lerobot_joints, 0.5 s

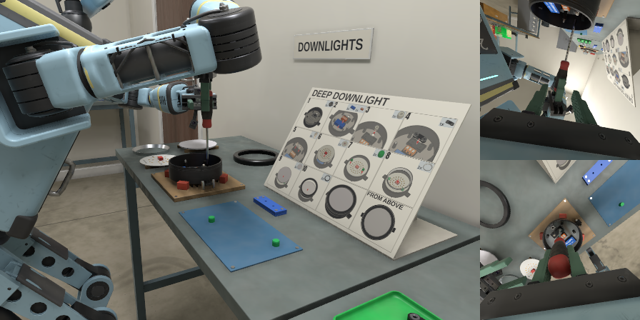R joints 133 26 -81 109 -74 99 -70, 425 -71 218, -1 0 -100, -42 -91 0, 29. L joints 94 48 -71 107 -20 47 -85, 446 41 206, -22 -97 0, 97 -22 0, 46. Torso joints 362. Base. Camera 142 -955 335, 38 88 -28, 92 -39 1
{"right_j1.pos": 133.3, "right_j2.pos": 25.8, "right_j3.pos": -81.3, "right_j4.pos": 109.4, "right_j5.pos": -73.6, "right_j6.pos": 99.2, "right_j7.pos": -69.5, "right_grip.pos": 26, "left_j1.pos": 93.9, "left_j2.pos": 48.1, "left_j3.pos": -71.1, "left_j4.pos": 107.1, "left_j5.pos": -20.4, "left_j6.pos": 47.4, "left_j7.pos": -85.1, "left_grip.pos": 42, "t1.pos": 362.4, "forward.pos": 0.0, "left.pos": 0.0, "turn_left.pos": 0.0}

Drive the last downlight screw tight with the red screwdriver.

{"right_j1.pos": 130.4, "right_j2.pos": 25.7, "right_j3.pos": -79.4, "right_j4.pos": 110.2, "right_j5.pos": -75.8, "right_j6.pos": 100.6, "right_j7.pos": -107.2, "right_grip.pos": 0, "left_j1.pos": 93.7, "left_j2.pos": 48.1, "left_j3.pos": -71.1, "left_j4.pos": 107.0, "left_j5.pos": -20.4, "left_j6.pos": 47.5, "left_j7.pos": -85.2, "left_grip.pos": 42, "t1.pos": 363.1, "forward.pos": -0.2, "left.pos": -0.2, "turn_left.pos": 0.0}
